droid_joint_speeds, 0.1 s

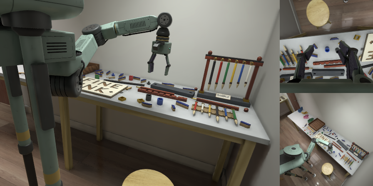R joints -44 112 72 96 65 104 107, 691 -77 1035, -1 0 -100, -24 97 0, 75. Torso joints 618. Base. Camera -35 -592 1243, 71 61 -36, 68 -73 8

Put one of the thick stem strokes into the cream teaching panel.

[0.25, -0.02, 0.31, -0.30, 0.11, -0.16, -0.57, 0.71, 0.000, 0.000, 0.000, 0.00]
